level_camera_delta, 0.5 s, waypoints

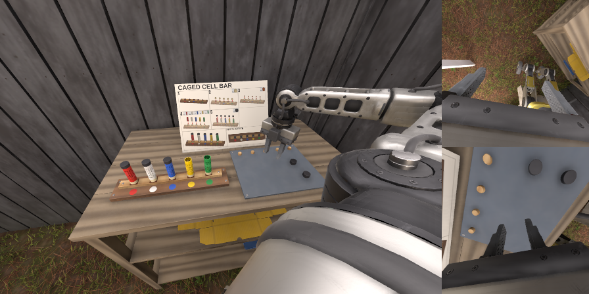R 194 358 420, -1 100 0, 71 0 -70, 38. L -446 119 -99, 0 100 0, 72 0 69, 110. Base. Head -44 38. Camera 438, 0 62 78, 100 0 0

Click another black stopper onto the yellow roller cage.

R605531520501506499500 L500500500 B500500500 E501500
